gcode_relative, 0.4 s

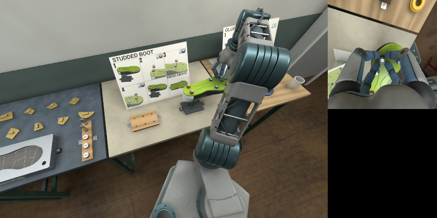R 609 143 990, 0 0 -100, -97 -24 0, 25, tips 0 -22 157, 22 0 158, 0 22 158, -22 0 157. Base. Head 25 57. Camera 3 193 1493, 49 23 -84, 43 -90 0

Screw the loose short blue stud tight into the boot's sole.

G91 G1 X-0.1 Y0.1 Z0.4 A0.0 B0.0 C21.9 S25.5
M100 (middle) 0.0 -1.4 -0.3
M100 (ring) 1.0 0.0 0.4
